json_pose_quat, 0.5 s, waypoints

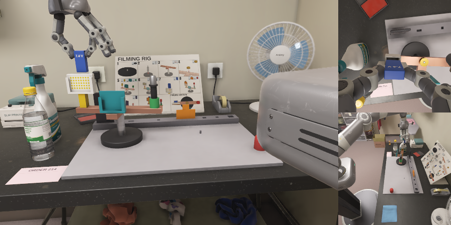R 759 307 308, 12 -11 -99, -49 -87 4, 28, tips 0 -28 176, 30 95 176, 0 24 178, -30 98 175. Camera -33 357 330, 87 -39 -30, -42 -91 -2
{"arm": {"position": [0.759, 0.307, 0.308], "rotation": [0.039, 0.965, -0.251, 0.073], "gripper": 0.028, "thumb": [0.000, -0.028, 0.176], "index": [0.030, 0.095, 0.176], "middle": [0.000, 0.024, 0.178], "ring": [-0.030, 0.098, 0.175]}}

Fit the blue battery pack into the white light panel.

{"arm": {"position": [0.759, 0.308, 0.299], "rotation": [0.040, 0.964, -0.251, 0.074], "gripper": 0.013, "thumb": [0.000, -0.014, 0.171], "middle": [0.000, 0.002, 0.170], "ring": [-0.030, 0.098, 0.176]}}
